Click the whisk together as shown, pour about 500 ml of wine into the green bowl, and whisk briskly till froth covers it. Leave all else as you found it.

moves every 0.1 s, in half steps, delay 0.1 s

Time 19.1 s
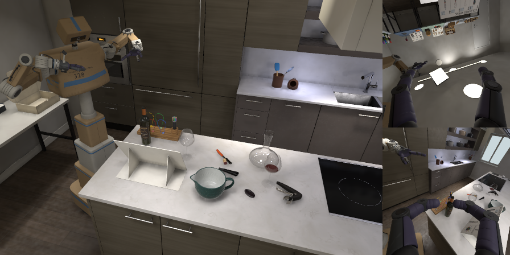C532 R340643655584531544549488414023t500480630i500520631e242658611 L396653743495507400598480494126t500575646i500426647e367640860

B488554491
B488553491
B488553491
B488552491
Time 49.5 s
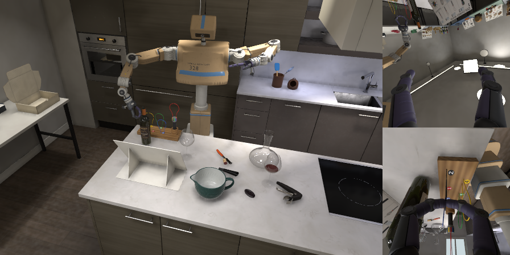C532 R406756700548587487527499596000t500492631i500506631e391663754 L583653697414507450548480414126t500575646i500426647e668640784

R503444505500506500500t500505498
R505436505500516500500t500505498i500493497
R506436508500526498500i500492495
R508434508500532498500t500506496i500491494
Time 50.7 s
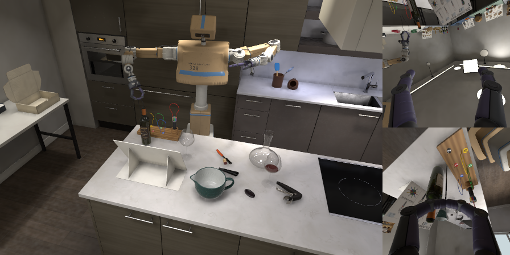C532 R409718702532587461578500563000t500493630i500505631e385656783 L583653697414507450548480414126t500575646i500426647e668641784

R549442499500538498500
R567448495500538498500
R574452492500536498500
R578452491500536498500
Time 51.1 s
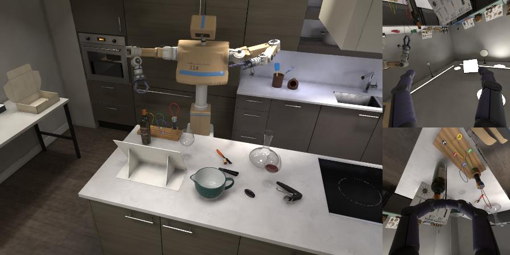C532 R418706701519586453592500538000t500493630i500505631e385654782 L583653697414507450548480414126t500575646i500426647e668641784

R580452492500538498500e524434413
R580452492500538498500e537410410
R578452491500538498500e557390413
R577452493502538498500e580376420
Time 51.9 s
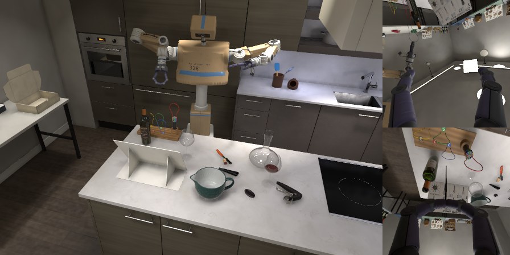C532 R451686696491586451599500483000t500493630i500505631e410613751 L583653697414507450548480414126t500575646i500426647e668641784

R576462491500536498500e628438480
R572478492500534498500e619458482
R566492490500530500500e610474484
R549498493500522500500e584492484
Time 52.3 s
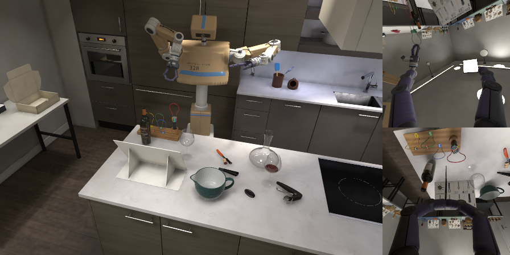C532 R468679694478587455590500456000t500493630i500505631e438597747 L583653697414507450548480414126t500575646i500426647e668640784

R529500498500514498500e546500488
R512500501498508498500
R503500503
hold
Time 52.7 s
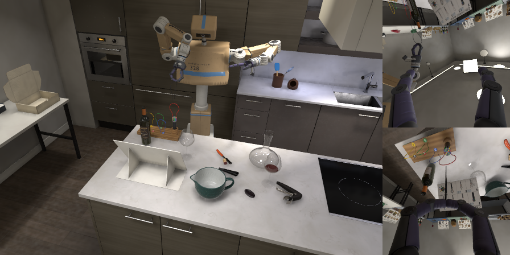C532 R476679693473587458583500445000t500493630i500505631e451596745 L583653697414507450548480414126t500575646i500426647e668641784

hold
hold
hold
hold
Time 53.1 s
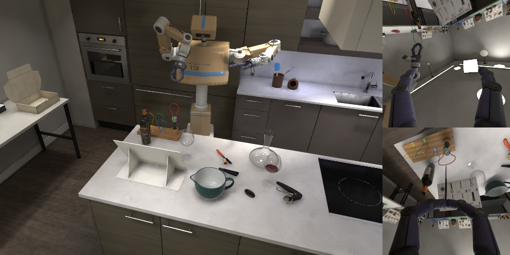C532 R476679693473587458584499445000t500493630i500505631e451596745 L583653697414507450548480414126t500575646i500426647e668641784

R495498503
R493498503
hold
R497498503
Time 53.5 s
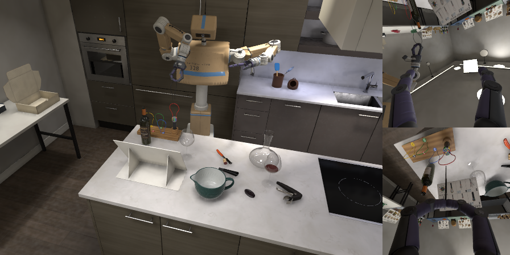C532 R475679693473587458584499445000t500493630i500505631e451596745 L583653697414507450548480414126t500575646i500426647e668641784

hold
hold
R499504504
R499514506498502500500
R498532508
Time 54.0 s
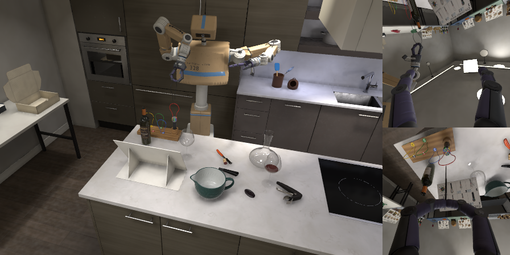C532 R476680693473587458583499445000t500493630i500505631e451596744 L583653697414507450548480414126t500575646i500426647e668641784

R500550508496500499500
R501566506
R499580504
R497584503
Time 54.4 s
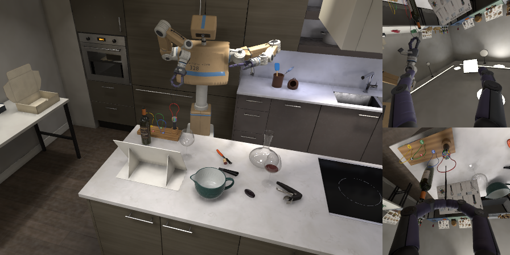C532 R476693693473586456583498445000t500493630i500505631e453600738 L583653697414507450548480414126t500575646i500426647e668641784

R497584503e531544456
R497576503
R499560506
R497540505
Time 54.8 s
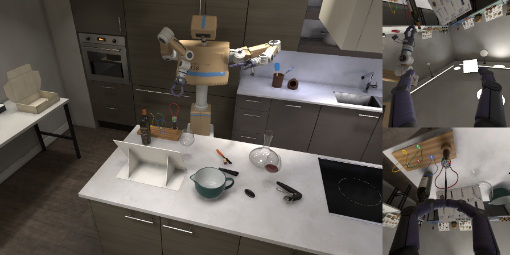C532 R476710693473586456583498444000t500493630i500505631e459609728 L583653697414507450548480414126t500575646i500426647e668641784

R497520503
R497506503
R497502503
R497500503
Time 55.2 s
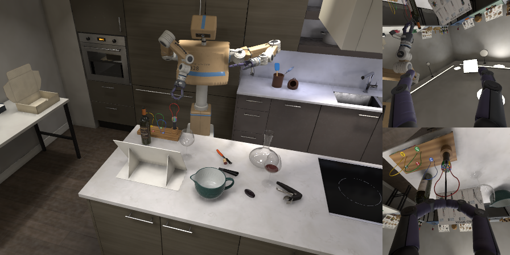C532 R476715694473586456583498445000t500493630i500505631e461614725 L583653697414507450548480414126t500575646i500426647e668641784

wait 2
R498498502
R498502502
R500504502
R500506502498502500500
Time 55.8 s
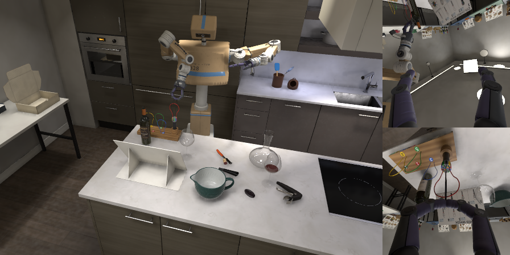C532 R476715693473586456583498445000t500493630i500505631e461614725 L583653697414507450548480414126t500575646i500426647e668641784

R498508502
R498510502500500500500
R497508503
R497508503
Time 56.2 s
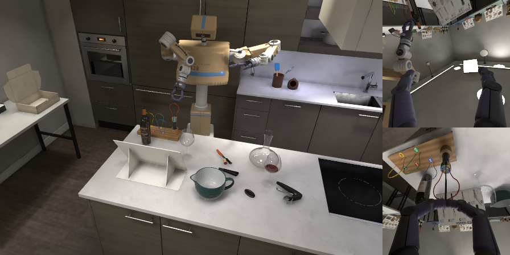C532 R476718693473586456583498444000t500493630i500505631e462616724 L583653697414507450548480414126t500575646i500426647e668641784

R497508503
R497508503
R497508503
R498508502
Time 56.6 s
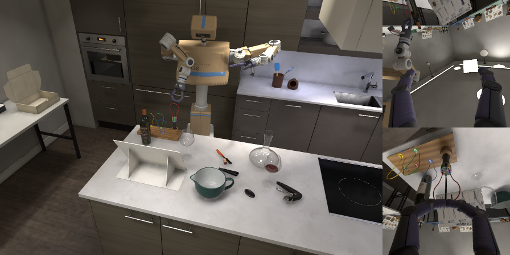C532 R476720693473586456583498444000t500493630i500505631e462618722 L583653697414507450548480414126t500575646i500426647e668641784

R500510502
R499510504
R497514503
R495516503
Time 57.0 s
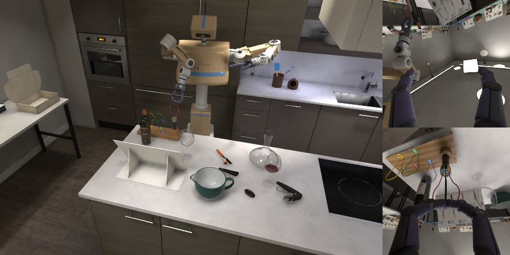C532 R476721693473585456583498444000t500493630i500505631e463619722 L583653697414507450548480414126t500575646i500426647e668641784

R495516503t500503499i500491496
R496498501i500493498
hold
hold
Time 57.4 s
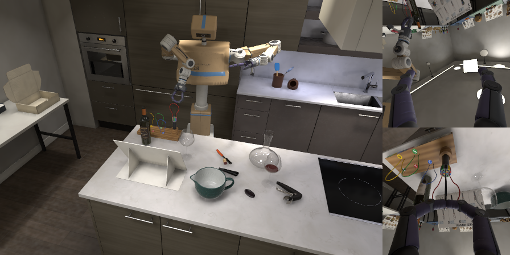C532 R477721693473586456583498444000t500492629i500505630e463619722 L583653697414507450548480414126t500575646i500426647e668641784

hold
hold
hold
hold
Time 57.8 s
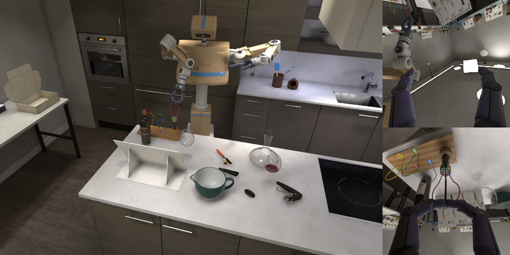C532 R476721693473586456583498444000t500492630i500505631e463619722 L583653697414507450548480414126t500575646i500426647e668641784

R498498502t500504497i500492495
hold
Rt500506497i500491495
Rt500506496i500490494
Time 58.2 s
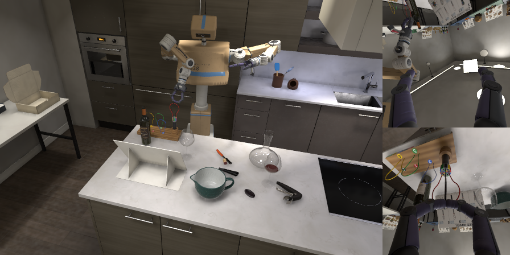C532 R476721693473586456583498444000t500492630i500505631e463619722 L583653697414507450548480414126t500575646i500426647e668641784

hold
Rt500505497i500492495
Rt500501499i500498499
Rt500499500i500501500
Rt500496500i500504500
Rt500494500i500508500
R497498503t500488501i500515500
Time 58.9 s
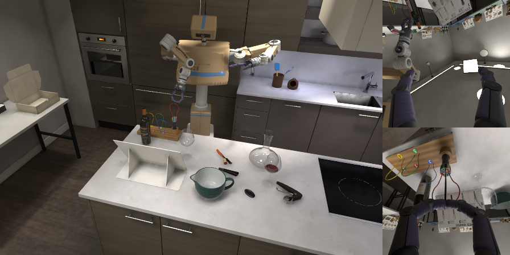C532 R476721693473586456583498444000t500491630i500506631e463619722 L583653697414507450548480414126t500575646i500426647e668641784

Ri500512500
Rt500494500
hold
hold
